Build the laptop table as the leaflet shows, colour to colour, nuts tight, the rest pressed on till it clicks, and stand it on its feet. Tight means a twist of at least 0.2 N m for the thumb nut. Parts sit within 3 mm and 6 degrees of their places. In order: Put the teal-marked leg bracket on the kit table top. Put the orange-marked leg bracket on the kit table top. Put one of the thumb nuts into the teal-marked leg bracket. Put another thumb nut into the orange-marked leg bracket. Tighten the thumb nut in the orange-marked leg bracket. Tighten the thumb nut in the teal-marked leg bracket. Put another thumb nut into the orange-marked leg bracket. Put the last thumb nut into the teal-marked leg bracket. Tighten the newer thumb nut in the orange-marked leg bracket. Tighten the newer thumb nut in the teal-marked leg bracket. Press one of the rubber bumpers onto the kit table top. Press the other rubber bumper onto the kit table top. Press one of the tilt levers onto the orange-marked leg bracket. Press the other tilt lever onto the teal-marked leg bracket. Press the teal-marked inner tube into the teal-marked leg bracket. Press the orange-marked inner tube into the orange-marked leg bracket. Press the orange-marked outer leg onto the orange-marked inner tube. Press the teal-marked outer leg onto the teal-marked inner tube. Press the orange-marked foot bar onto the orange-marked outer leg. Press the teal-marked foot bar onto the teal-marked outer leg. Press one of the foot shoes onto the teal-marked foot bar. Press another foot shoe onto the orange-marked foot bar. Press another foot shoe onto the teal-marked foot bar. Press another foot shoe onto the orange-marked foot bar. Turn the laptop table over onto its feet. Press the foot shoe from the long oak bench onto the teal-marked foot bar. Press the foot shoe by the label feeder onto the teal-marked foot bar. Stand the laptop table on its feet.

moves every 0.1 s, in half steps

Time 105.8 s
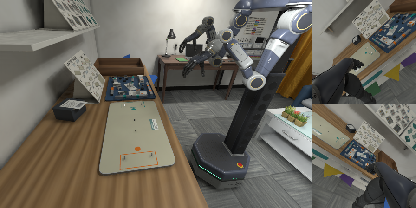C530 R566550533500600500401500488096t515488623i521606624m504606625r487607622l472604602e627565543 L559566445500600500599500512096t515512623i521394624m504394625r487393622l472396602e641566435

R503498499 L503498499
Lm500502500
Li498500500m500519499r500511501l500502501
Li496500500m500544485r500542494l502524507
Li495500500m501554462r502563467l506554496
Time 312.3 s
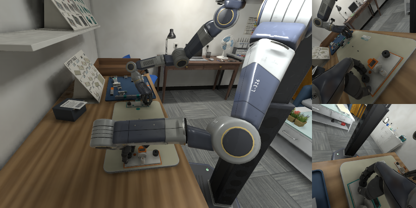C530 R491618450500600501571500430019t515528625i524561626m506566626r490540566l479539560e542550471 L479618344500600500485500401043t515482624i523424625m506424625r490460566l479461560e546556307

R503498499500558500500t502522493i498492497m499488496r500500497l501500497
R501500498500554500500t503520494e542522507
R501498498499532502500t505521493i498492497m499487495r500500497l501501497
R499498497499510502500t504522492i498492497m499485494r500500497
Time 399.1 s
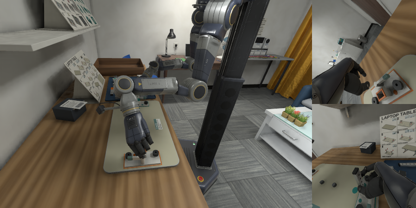C530 R476603449507568427401498488007t517530625i530560625m507545563r490543556l478542551e573568516 L494602334537593500488505599008t515469624i515437626m507456574r490460566l479461560e545564388

Rt503527490i490477490
hold
Rt506529489i495477490
Rt511529489i504480492
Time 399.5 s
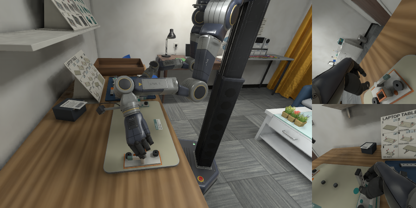C530 R477602448507568427401497487007t512531625i515561625m507545562r490543556l478542551e573568516 L494602334537593500488505599008t515469624i515437626m507456574r490460566l479461560e545564388

R501500507500500500500
R501502507t507518494i502486495
Rt501504499i500497499
Rt499499500i500501500
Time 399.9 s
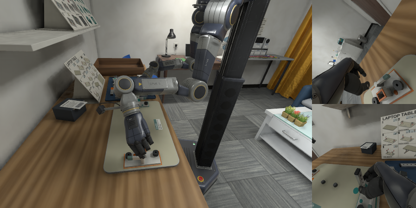C530 R477603448507568427401497487008t513530625i516562625m507545562r490543556l478542551e573568516 L494602334537593500488505599008t515469624i515437626m507456574r490460566l479461560e545564388

Rt499498500i500502500
Rt499497500i500503500
Rt499494499i499505500m500500501r500499501l500500501
Rt501494499i500505500m500499506r500498503l500498504
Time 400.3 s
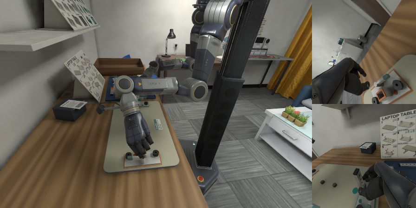C530 R477603449507568427401497488015t512525624i515566625m507545563r490543556l478542551e573568516 L494602334537593500488505599008t515469624i515437626m507456574r490460566l479461560e545564388

R503500499t502497500r500497505l501497504
Rt502500500i500502500m499500506r500498506l500499504
Rm499500506l500500502
R503494506l500500502
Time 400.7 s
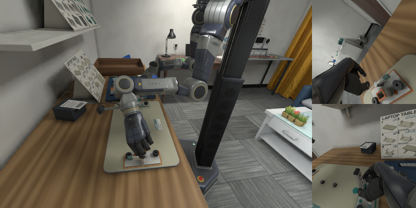C530 R477603449507568427401497487018t514524624i515570625m506543572r490540563l478540556e573568516 L494602334537593500488505599008t515469624i515437626m507456574r490460566l479461560e545564388

R501478523r500500502
R494466540503500499500m500500502r500500502l500500502
R479464546512498502500r500500502
R462470548525498505500r500500502l500500502
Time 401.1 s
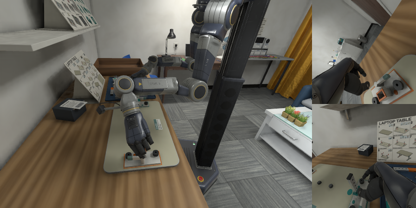C530 R473596457507573432401497487017t515524624i515570625m506543574r490540565l478540558e572568516 L494602334537593500488505599008t515469624i515437626m507456574r490460566l479461560e545564388

R441482552540498506500
R423490556551496508500l501499501e405486539
R415498558555496508500 L502498501
R414506560557496509500
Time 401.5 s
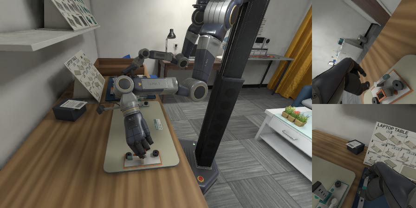C530 R458596469504592460401497484017t515524624i515570625m506543574r490540566l479539559e553565523 L494602334537593500488505599008t515469624i515437626m507456574r490460566l479461560e545564388

R416512556556496510500
R415518558556498510500
R418524557554498509500
R419528556554496509500
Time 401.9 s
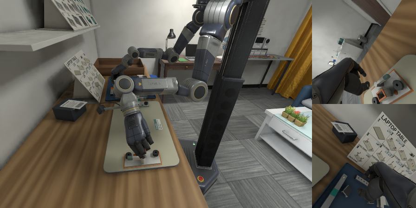C530 R438600484498600502402499480017t515524624i515570625m506543574r490540566l479539559e534557525 L494602334537593500488505599008t515469624i515437626m507456574r490460566l479461560e545564388

R423532553554496509500
R434536546548496508500
R462544527528498507500
R489544512511498504500
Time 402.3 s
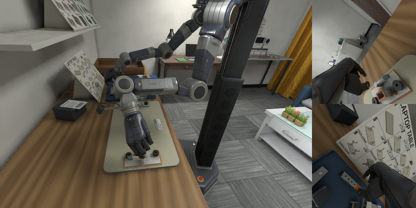C530 R423608494493593535402501478017t515524624i515570625m506543574r490540566l479539559e521548519 L494602334537593500488505599008t515469624i515437626m507456574r490460566l479461560e545564388

R503528504
hold
hold
hold
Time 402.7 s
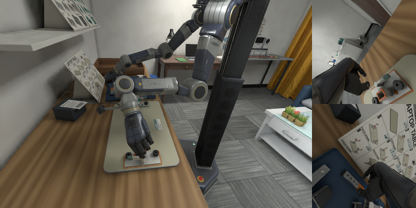C530 R423612494492593536403500477017t515524624i515570625m506543574r490540566l479539559e521548518 L494602334537593500488505599008t515469624i515437626m507456574r490460566l479461560e545564388

R502514501500502500500
R502528501
R502530501
R503528502
